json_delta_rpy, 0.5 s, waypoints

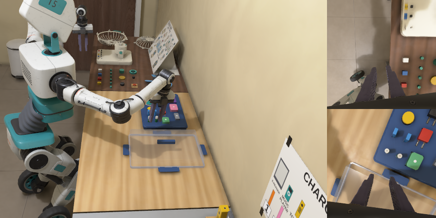R 443 -433 100, -10 8 -99, 97 -21 -12, 42. L 400 400 162, 1 0 -100, 95 -31 0, 26. Base. Camera -403 -1572 1091, 52 66 -55, 82 -56 10

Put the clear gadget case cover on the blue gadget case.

{"right": {"position": {"x": -8.5, "y": -49.4, "z": 0.3}, "rotation": {"roll": -4.7, "pitch": -1.5, "yaw": -41.5}}, "left": {"position": {"x": 0.0, "y": 0.1, "z": -0.1}}, "base": {"forward": 0.0, "left": 0.1, "turn_left": 0.0}}
